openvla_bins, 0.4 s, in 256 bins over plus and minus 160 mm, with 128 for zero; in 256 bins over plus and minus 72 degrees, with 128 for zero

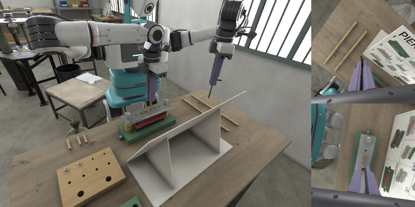R -21 -26 681, -4 82 57, 59 48 -65, 11. L 244 -93 669, -4 82 57, -14 56 -82, 4. Base. Camera 539, 4 -82 -58

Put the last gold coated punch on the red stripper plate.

128 130 130 128 128 128 0 128 128 128 128 128 128 0 128 128 128
